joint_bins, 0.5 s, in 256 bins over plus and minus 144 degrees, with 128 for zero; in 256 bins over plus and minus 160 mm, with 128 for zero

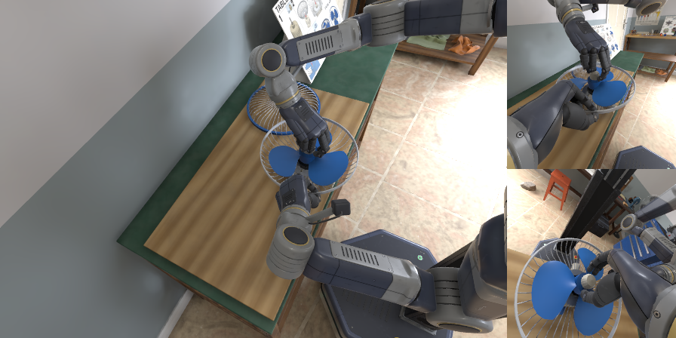R joints 9 66 -75 62 97 -106 -111, 414 -18 172, -1 0 -100, -97 25 1, 40, tips 15 19 124, 23 74 125, 6 74 126, -10 40 66, -21 39 60. L joints 5 -2 11 106 59 -97 -34, 351 92 147, -27 -54 -80, -76 62 -17, 0, tips 15 -38 124, 17 -52 126, 6 -44 64, -10 -43 57, -21 -42 52. Torso joints 670. Base. Camera 270 417 757, 34 -44 -83, -87 -48 -10

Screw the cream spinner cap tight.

128 128 128 129 128 128 129 54 128 137 128 128 119 128 128 119 128 128 128 128 128 128 128 128 128 128 128 128 128 128 0 128 128 128 128 128 128 128 128 128 128 128 128 128 128 128 128 128 128 128
